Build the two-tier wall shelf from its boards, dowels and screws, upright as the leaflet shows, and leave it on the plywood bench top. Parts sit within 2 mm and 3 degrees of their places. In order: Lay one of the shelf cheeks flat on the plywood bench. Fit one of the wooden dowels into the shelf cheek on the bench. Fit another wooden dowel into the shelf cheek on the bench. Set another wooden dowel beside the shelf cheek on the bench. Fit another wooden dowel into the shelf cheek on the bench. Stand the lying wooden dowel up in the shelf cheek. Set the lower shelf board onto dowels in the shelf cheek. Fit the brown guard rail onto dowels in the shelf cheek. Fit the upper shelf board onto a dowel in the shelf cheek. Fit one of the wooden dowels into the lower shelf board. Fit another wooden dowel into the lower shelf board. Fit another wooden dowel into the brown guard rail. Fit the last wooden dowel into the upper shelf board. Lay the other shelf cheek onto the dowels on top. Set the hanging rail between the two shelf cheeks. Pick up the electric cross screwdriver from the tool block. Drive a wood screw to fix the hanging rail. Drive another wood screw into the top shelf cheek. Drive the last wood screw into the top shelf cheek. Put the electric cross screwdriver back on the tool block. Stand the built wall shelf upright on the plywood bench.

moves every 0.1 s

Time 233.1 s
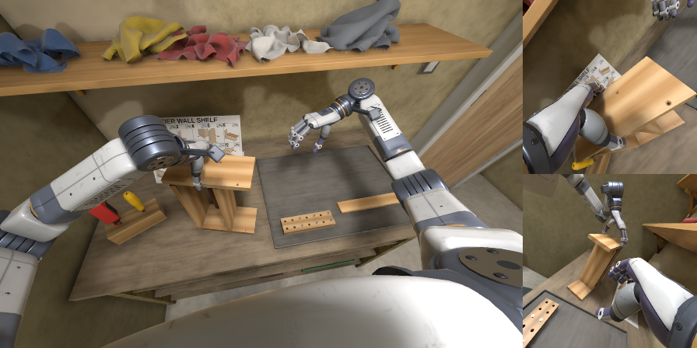C552 R536608362467590471410461479068t515505625i521588625m504588625r488589622l473590609e595596310 L460603332497600498488498401096t516501625i521383616m504383618r487383615l472389596e388585276 E486552

L500503501500500498500
L499503500
L499503500499501498500
hold
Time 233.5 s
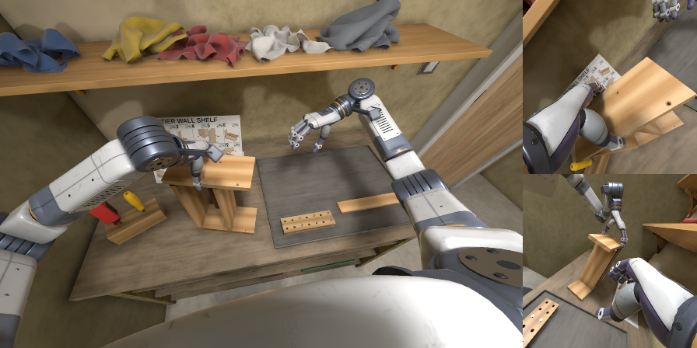C552 R536608362467590471410461479068t515505625i521588625m504588625r488589622l473590609e595596310 L461603332500600498488498401096t516501625i521383616m504383618r487383615l472389596e387586276 E486552

Lt500444490m501519503
hold
hold
Lt499471499i500513504m501509502r500504501
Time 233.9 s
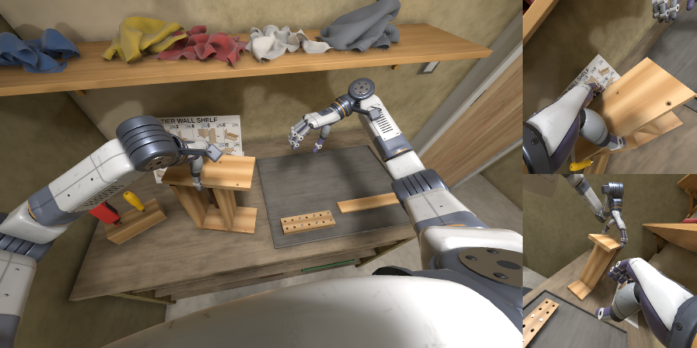C552 R536608362467590471410461479068t515505625i521588625m504588625r488589622l473590609e595596310 L460603332500600498488498401096t515501625i521383616m504383618r487383615l472389596e387586276 E486552

Lt501500500i500500501m500500501r500500501
Lt500502500i500498498m500498498r500498498l500498498
Lt500503501i500496497m500496497r500496497l500496496
Lt500510498i500492493m500490491r500492493l499491492
